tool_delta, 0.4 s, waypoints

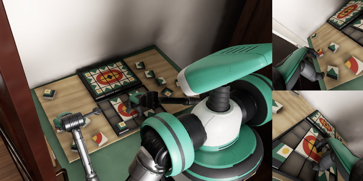R 68 1039 850, 4 100 8, -52 -4 85, 57, tips 16 10 124, 24 82 125, 6 83 125, -10 40 62, -22 40 56. L -206 960 662, 0 100 0, 53 0 -84, 58, tips 15 -10 124, 24 -83 125, 6 -83 126, -10 -40 66, -21 -39 60. Base. Camera 1070, 5 72 69, 100 -7 0

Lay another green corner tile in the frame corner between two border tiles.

R490502464499501499501t500500500i500499500m500500500r500500504l501500502 L500499500500500501501t500500500i500500500m500500500r500500499l500500500 B500500500
